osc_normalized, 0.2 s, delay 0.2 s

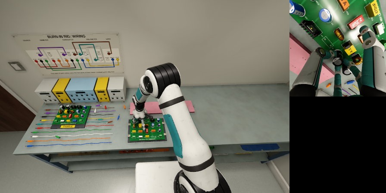R 542 199 51, 0 0 -100, 1 100 0, 25, tips 0 -20 146, 89 -29 145, 12 16 146, -12 17 146, -89 -29 145. Base. Camera 21 185 921, 66 -3 -75, -4 -100 0

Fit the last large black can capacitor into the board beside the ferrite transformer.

[0.000, 0.000, 0.000, 0.000, 0.000, 0.000, 0.88, 0.000, -0.015, 0.007, 0.000, 0.000, 0.000, 0.005, 0.017, 0.009, -0.007, 0.013, 0.005, 0.000, 0.000, 0.000, 0.000, 0.000, 0.000]
